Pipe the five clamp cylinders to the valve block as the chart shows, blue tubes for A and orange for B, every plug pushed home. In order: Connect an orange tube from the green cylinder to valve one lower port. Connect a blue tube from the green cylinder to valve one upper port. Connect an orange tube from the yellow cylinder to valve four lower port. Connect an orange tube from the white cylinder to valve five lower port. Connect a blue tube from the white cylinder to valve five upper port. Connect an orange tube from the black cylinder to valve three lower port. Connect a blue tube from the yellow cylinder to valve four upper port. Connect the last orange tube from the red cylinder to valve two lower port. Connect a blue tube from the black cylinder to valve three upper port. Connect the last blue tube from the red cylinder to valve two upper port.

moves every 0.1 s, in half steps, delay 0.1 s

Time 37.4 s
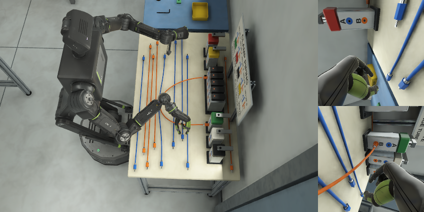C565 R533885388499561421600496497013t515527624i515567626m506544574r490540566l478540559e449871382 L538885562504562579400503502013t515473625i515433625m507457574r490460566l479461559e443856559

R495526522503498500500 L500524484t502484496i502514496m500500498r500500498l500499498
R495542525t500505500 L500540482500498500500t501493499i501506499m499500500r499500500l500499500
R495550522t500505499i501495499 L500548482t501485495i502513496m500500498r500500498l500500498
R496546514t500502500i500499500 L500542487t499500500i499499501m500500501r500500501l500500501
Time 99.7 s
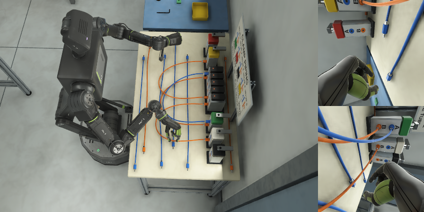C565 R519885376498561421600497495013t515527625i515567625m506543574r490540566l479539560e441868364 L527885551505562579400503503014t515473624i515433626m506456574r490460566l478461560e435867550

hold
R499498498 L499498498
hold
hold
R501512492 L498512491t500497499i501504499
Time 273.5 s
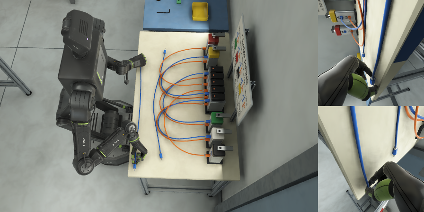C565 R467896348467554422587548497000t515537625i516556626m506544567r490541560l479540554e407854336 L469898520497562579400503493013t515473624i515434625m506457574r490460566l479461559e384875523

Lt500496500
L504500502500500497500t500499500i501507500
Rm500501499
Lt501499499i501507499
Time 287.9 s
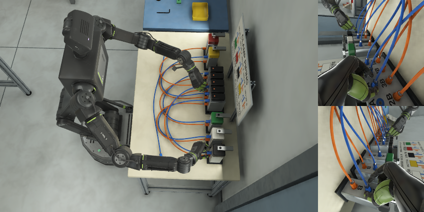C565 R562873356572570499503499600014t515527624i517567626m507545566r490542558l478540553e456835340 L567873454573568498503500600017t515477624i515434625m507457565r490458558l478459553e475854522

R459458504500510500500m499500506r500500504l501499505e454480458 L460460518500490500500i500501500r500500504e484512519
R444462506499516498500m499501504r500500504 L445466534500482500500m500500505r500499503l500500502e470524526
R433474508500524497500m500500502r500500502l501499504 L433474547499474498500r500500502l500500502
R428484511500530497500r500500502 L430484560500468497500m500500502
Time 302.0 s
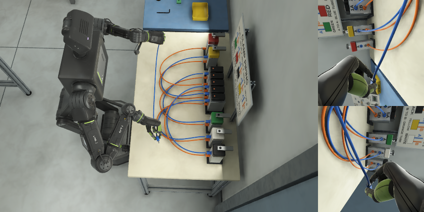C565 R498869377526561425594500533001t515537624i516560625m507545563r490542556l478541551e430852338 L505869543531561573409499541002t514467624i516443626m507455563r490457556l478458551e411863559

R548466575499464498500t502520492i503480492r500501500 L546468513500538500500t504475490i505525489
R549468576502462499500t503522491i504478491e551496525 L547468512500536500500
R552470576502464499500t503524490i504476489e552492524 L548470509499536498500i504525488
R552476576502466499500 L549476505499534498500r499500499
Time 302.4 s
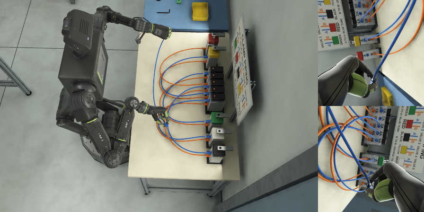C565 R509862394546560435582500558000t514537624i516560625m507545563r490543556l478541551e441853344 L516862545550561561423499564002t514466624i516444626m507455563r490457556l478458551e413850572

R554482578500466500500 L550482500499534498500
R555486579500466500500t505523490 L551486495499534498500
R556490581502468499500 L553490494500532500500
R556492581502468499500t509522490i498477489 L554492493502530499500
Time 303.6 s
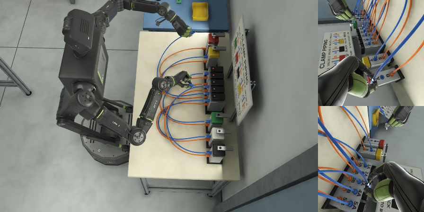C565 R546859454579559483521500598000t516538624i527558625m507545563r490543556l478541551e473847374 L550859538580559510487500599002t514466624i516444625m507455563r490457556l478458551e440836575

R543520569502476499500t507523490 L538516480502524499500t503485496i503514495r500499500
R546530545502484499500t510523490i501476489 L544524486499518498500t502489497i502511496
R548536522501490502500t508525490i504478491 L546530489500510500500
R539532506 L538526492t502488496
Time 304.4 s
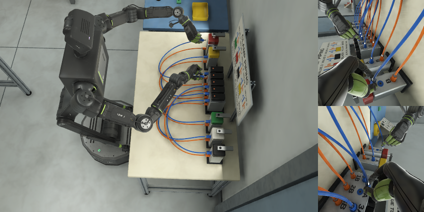C565 R562868468581559497504500600000t519537624i518560626m507545563r490543556l478541551e478843385 L565868533581559497504500600002t514467624i517443626m507455563r490457556l478458551e455843563

R499498498 L497498500
Rt500511496
Ri501490497
hold
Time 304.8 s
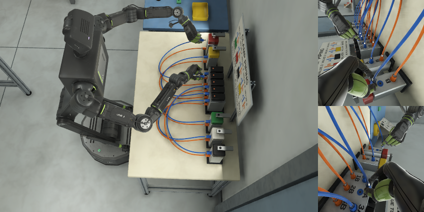C565 R562868468581559497504500600001t518536625i516560625m507545563r490544555l478541551e478843385 L564868533581559497504500600002t514467624i517443626m507455563r490457556l478458551e455843563

hold
hold
hold
Rt499511496i502489496
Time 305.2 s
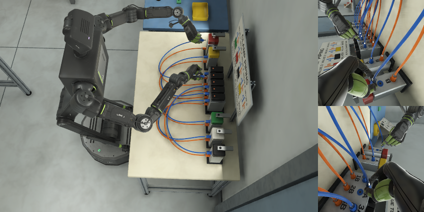C565 R562868468581559497504500600001t518537624i515561625m507545563r490544555l478541551e478843385 L564868533581559497504500600002t514467624i517443626m507455563r490457556l478458551e455843563

hold
hold
hold
hold
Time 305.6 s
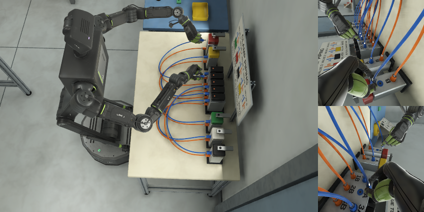C565 R562868468581559497504500600001t516536624i516560625m507545563r490544555l478541551e478843385 L565868533581559497504500600002t514467624i517443626m507455563r490457556l478458551e455843563

R500504494500496503500 L500502497500502503500
R503512492501492507500 L505510496501502507500
R508520488499488511500 L508518493502502511500
R510524487500484513500 L509522492502504514500
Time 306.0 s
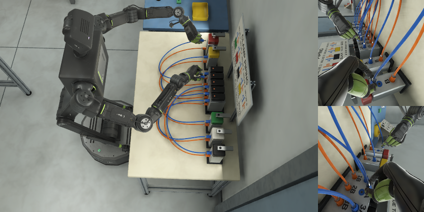C565 R562870467578562500500500600001t516536624i516560625m507545563r490544555l478541551e479840384 L565870533578562497505500600002t514467624i517443626m507455563r490457556l478458551e458842561

R510520487500486513500t500512496i502488496 L508520493500504513500
R507514489501490510500t499511497i501489497 L505512496501502510500t503488497
R500504494 L500504497
Ri502489496
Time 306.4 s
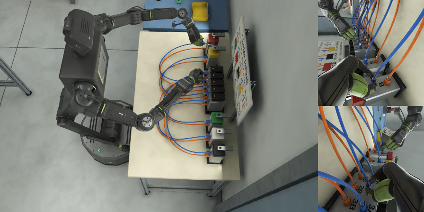C565 R564875465573568507491499600001t515536624i515560625m507545563r490544555l478541551e481837384 L567874532573569495507500600003t515467624i517443626m507455563r490457556l478458551e462841558

Ri502488496
hold
hold
hold
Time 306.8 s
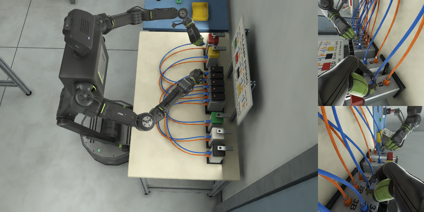C565 R564875465573568507491499600001t514536625i516560625m507545563r490544555l478541551e481837384 L567874532573569495507500600003t515467624i517443626m507455563r490457556l478458551e462842558

R496498498 L497496497
R493496498 L496496495
R495496497
hold
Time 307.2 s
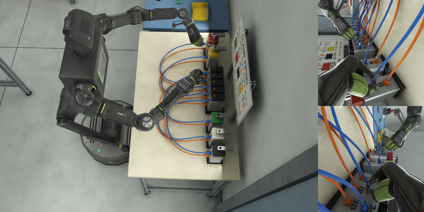C565 R564875465573568507491499600001t514536625i516560625m507545563r490544555l478541551e481837383 L567874532573569495507500600003t515467624i517443626m507455563r490457556l478458551e462842558

hold
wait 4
R496498501501508502500
R497498503500516503500 L499498498500500497500
R497498505500518503500
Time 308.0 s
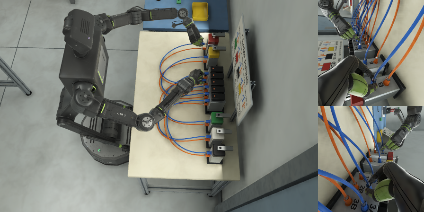C565 R564875465572569506493499600001t514536625i516560625m507545563r490544555l478541551e481837384 L567874532573569495507500600003t515467624i517443626m507455563r490457556l478458551e462842558

R498498504501518504500 L500498500500500497500
R503498500501512502500 L504496499
R509496498 L509496498
hold
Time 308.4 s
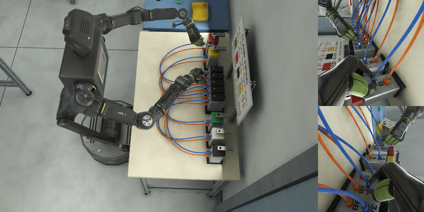C565 R565875466571570497505499600001t514536625i516560625m507545563r490544555l478541551e481838387 L568875532574567495507500600003t515467624i517443626m507455563r490457556l478458551e463842557

hold
Lt502485495i501514495
R499498498 Lt502482494i502516494
Lt503480492i503519492
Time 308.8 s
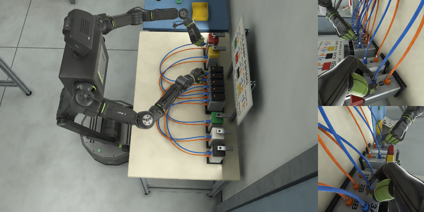C565 R565875466571570497505499600001t514536625i516560625m507545563r490544555l478541551e481838387 L568875532574567495507500600003t515467624i516443626m507455563r490457556l478458551e463842557

Lt503478492i504521491
Lt503477491i504523490
Lt503475490i505525489
R500496497t501514495i502486495 L502498499t504469486i506530484
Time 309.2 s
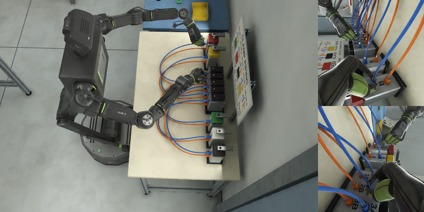C565 R565875466571570497505499600001t514536625i516560625m507545563r490544555l478541551e481838387 L569874532574567495507499600002t515466624i517443626m507455563r490457556l478458551e463842557

R507496496t501515495 L506498498t504471487i505529485
R513498494i503485495 L511496498t504468485i506532483
R518498493t502518493i503482493 L517498498
R521498490t502522491i504479491 L519500497
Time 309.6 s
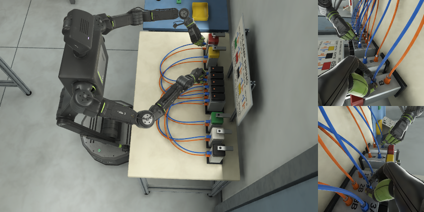C565 R566875466571570497505499600001t515537624i516560625m507545563r490544555l478541551e481838388 L569874532574567495507500600001t515466624i516444626m507455563r490457556l478458551e464841556

R518498490t502525489i504476489 L517496498
R521500487t502527488i504473488 L517496498
R524500488t502530486i503470485 L521498497
R527500485t502531485i505469484 L521498497
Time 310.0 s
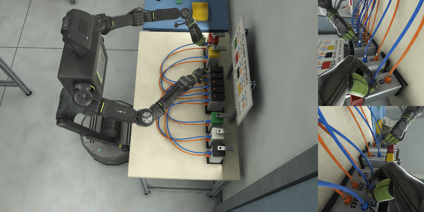C565 R568875466571570498504498600000t516537624i516560625m507545563r490544555l478541551e482836390 L571874532573568495507500600001t516465624i517443626m507455563r490457556l478458551e468840553

L517500498
Rt503532484i505470485 L514498498i506533481
hold
hold
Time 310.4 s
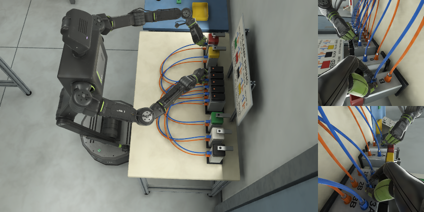C565 R569875466571570498504498600000t516538624i517560625m507545563r490544555l478541551e482836390 L572875532573568495508500600001t517465624i517444626m507455563r490457556l478458551e468840553

R509500489 L509498498
R502498493 L502498499
R496498498 L496498498
R492498499 L493496498
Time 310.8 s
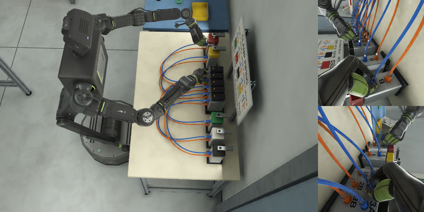C565 R569875466571570498505499600000t515538624i516560625m507545563r490544555l478541551e482837389 L572875532574568495507499600001t516466624i516444625m507455563r490457556l478458551e466841554

R490496501 L493496498
R490496501t505528487i505472487 L493496498i506532482
Rt505530485i505470485
Rt506531484i506469484 Lt504471487i506529485
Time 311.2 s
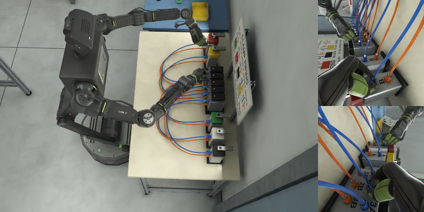C565 R568875466571570497506499600000t514538624i516560625m507545563r490544555l478541551e482837389 L571875532574567495507499600001t515466624i516444626m507455563r490457556l478458551e465841555

Lt503479492i504522490m500499499r500500499
Lt502485495i502515494
Rt504524489i504476489 Lt502489497i502512496
R490496501t501508497i501491497 L493496498t501496499i501504499m500501500r500500501
R487496500t500499500i499501500 L492496499t500501500i500499500m500501501
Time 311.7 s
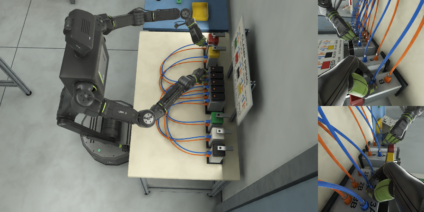C565 R569875466571570497506499600000t514538624i517560625m507545563r490544555l478541551e482837389 L571875532574567495507499600003t515467624i516443626m507454562r490457555l478458550e465841555

Rt500497500i498503500 L490496498t500502500i499497500
R487494500t501496500i500505500 L489494499t500504499i499496499
R487488500t502490500i500508500m500499505r500498504l500500503e505490496 L489488499t501508500i499491499m500501505r500500503l500502504
R486480499i499504500m500499504l500499503e505490493 L487480498t501505500m500501504r500502506l500501503
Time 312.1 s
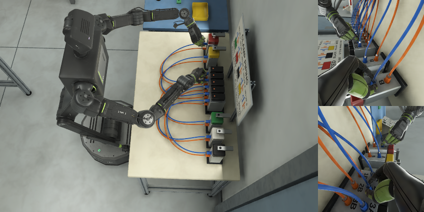C565 R566874466571570497505499600009t514532624i516566625m507545564r490543556l478541551e482837387 L569874532574567495507499600010t515472624i515438625m507456564r490457557l478459551e463841557

R480466496t501495500i500501500m500498508r500498507l501498506e503490485 L480468498t501502500i500495500m499501508r500501503l501502506
R471456493t500499500i500498500m500500506r500499503l500499503 L472454498500498500500t500499500i500499500r500502505l501500503e478486529
R460450481500502500500m500500503r500500502l500500503 L461450497499496498500m500499504r500502504l500500503e467484539
R450452469499506498500m499500502r500500502l500500502 L451452498499494498500m500500502l500500502
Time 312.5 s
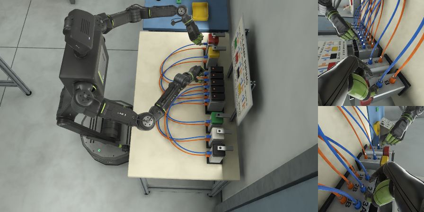C565 R562867465572570497505499600014t515526624i515567625m507543571r490541562l478540556e482835384 L565867532574567496506499600014t515474624i515432625m506457571r490459563l478460556e460840561

R443456452499508496500m499500502 L443456498499492498500m500500502r500500502
R436460441499510496500r500500502l500500502 L442458497500488497500m500500502
R436462434499512496500m500501502r500500502l500500501 L439462497500486497500r500500501l501500501
R436462434499512496500 L436462496499488496500r500500501
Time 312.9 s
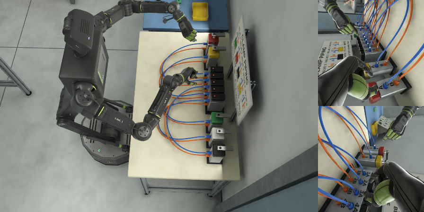C565 R550858455573567492512499599014t515526624i515567625m506543573r490541564l478540559e478836371 L553858533575566502498499600014t515473624i515432625m506457573r490460565l478460558e449836571

R434462435497512497500m500500501l501499501 L438462498499488496500m500500501
R434460435497512497500r500499501 L438462498500488497500l500501501
R436462434499512496500 L438462498500488497500
R437464436499512496500 L439460497500486497500
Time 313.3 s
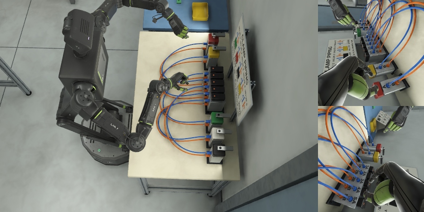C565 R534849439575564484522500598014t515526624i515567625m506543574r490540566l479539560e469835354 L538849533577564510487500599014t515473624i515432625m506457574r490460566l479461559e432824582

R438464437497510497500 L439462497500488497500
R442466442497510497500 L445466497500490497500
R457474455499508498500 L458474497500492497500
R472484471499506498500 L472482498499494498500
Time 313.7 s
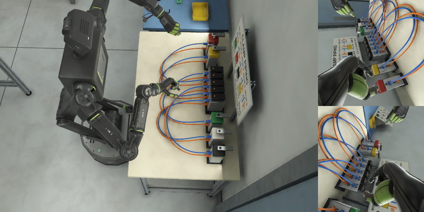C565 R523842428575562478528500596014t515526624i515567625m506543574r490540566l479539560e463833346 L528842533577562516480500598014t515473624i515432625m506457574r490460566l479461560e424808586

R487492485 L486492499
hold
L499498498
R499498498
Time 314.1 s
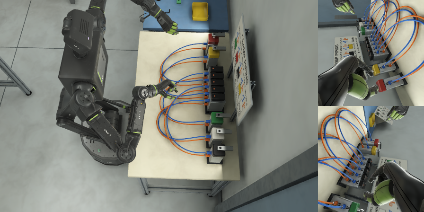C565 R521841425575562477530500596014t515526624i515567625m506543574r490540566l479539560e461832343 L526841533577562517478501598014t515473624i515432625m506457574r490460566l479461560e421798586

hold
hold
hold
hold
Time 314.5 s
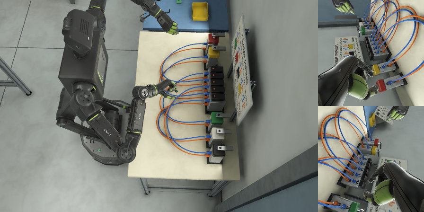C565 R521841425575562477530500596014t515526624i515567625m506543574r490540566l479539560e461832343 L525841533577562517478501598014t515473624i515432625m506457574r490460566l479461560e421798586

hold
hold
hold
hold
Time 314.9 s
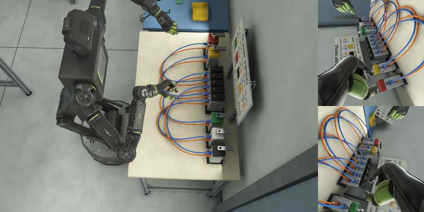C565 R521841425575562476530500596014t515526624i515567625m506543574r490540566l479539560e461832343 L525841533577562517478501598014t515473624i515432625m506457574r490460566l479461560e421798586

done
